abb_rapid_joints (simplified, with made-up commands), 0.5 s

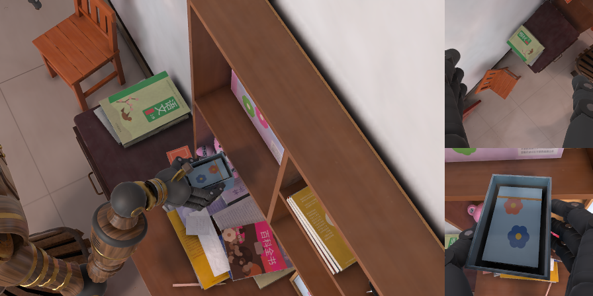R joints 19 11 137 16 -100 95, 572 -237 465, 81 11 -57, 13 -99 0, 69, tips 0 -47 145, 23 42 147, 0 39 147, -23 37 146. L joints 29 108 130 -70 79 -98, 419 373 604, 42 -8 -91, -68 -69 -25, 126, tips 0 76 145, 23 -74 147, 0 -74 147, -23 -74 147. Torso joints 840. Camera 341 -761 1874, 19 37 -91, 90 -43 2
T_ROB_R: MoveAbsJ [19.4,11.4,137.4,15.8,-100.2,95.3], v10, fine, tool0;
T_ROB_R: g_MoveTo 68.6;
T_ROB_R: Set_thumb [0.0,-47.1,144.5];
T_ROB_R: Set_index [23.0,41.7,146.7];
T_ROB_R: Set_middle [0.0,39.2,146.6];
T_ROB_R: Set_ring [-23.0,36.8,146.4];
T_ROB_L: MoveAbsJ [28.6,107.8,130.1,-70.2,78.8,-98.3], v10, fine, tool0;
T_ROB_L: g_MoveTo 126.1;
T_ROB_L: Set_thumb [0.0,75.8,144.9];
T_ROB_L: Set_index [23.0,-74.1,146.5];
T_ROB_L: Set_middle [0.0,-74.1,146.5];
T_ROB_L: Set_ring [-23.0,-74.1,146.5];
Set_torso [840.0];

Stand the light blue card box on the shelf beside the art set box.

T_ROB_R: MoveAbsJ [23.0,12.4,137.5,17.5,-103.6,96.4], v50, fine, tool0;
T_ROB_R: g_MoveTo 53.8;
T_ROB_R: Set_thumb [0.0,-34.2,144.0];
T_ROB_R: Set_index [23.0,30.6,145.5];
T_ROB_R: Set_middle [0.0,29.3,145.6];
T_ROB_R: Set_ring [-23.0,27.8,145.3];
T_ROB_L: MoveAbsJ [28.6,107.7,130.1,-70.2,78.9,-98.3], v10, fine, tool0;
